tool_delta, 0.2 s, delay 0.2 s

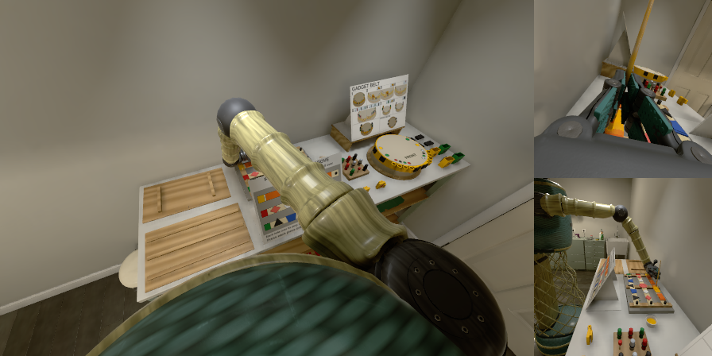R 23 692 816, 93 -8 36, 36 -1 -93, 7. Base. Head -27 50. Camera 820, 0 76 65, 100 0 0

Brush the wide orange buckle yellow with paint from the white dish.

R500523499501499501493 B500500500
